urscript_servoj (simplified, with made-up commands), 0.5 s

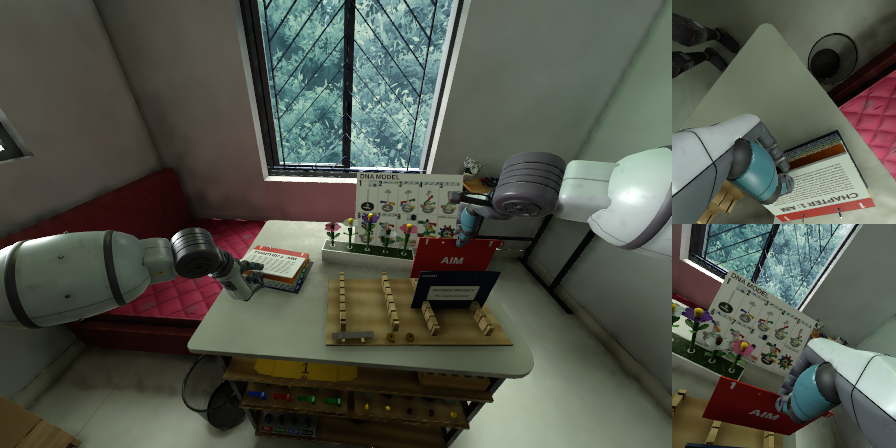R joints 141 67 -110 122 54 -73 78, 724 -332 224, 10 -3 -99, 95 -29 11, 0, tips 21 51 153, 25 67 155, 9 54 81. L joints 112 63 -96 115 -111 48 50, 759 238 71, 87 -29 -40, 45 15 88, 0, tips 23 -45 153, 25 -74 155, 9 -56 78. Torso joints 380. Base. Head 0 32. Camera 243 0 572, 85 0 -53, 0 -100 0
right: servoj([2.4670, 1.1769, -1.9120, 2.1213, 0.9409, -1.2660, 1.3666])
right: rq_move(255)
right: set_thumb([0.021, 0.051, 0.153])
right: set_index([0.025, 0.067, 0.155])
right: set_middle([0.009, 0.054, 0.081])
left: servoj([1.9626, 1.1026, -1.6842, 2.0067, -1.9345, 0.8430, 0.8801])
left: rq_move(255)
left: set_thumb([0.023, -0.045, 0.153])
left: set_index([0.025, -0.074, 0.155])
left: set_middle([0.009, -0.056, 0.078])
set_torso([0.380])
set_base([0.000, 0.000, 0.0000])
set_head([-0.0015, 0.5590])

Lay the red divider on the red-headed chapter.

right: servoj([2.5985, 1.1006, -1.8135, 2.0379, 1.1787, -1.4271, 1.3193])
right: set_thumb([0.023, 0.064, 0.148])
right: set_index([0.027, 0.054, 0.150])
right: set_middle([0.009, 0.056, 0.078])
left: servoj([2.0066, 1.1061, -1.6605, 2.0087, -1.8065, 0.9430, 0.8223])
left: rq_move(241)
left: set_thumb([0.022, -0.039, 0.153])
left: set_index([0.024, -0.078, 0.155])
left: set_middle([0.009, -0.054, 0.091])
set_head([-0.0025, 0.5617])
